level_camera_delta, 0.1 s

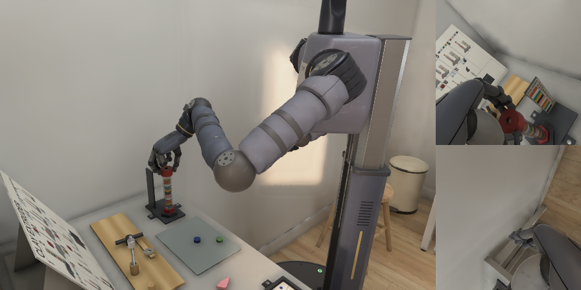R 124 543 1222, -97 -11 -23, -17 95 26, 96, tips 15 -12 123, 21 106 124, 4 106 125, -13 107 122, -28 104 102. L -163 464 933, -2 100 2, 97 2 26, 31, tips 15 -24 124, 24 -69 125, 6 -71 125, -10 -43 56, -22 -42 51. Base. Camera 638, 0 38 93, 100 0 0

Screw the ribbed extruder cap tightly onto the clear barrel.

R500500500t500500500 L500501500499500499485t501486497i499507499m500507498r500500500l500500500 B500500500
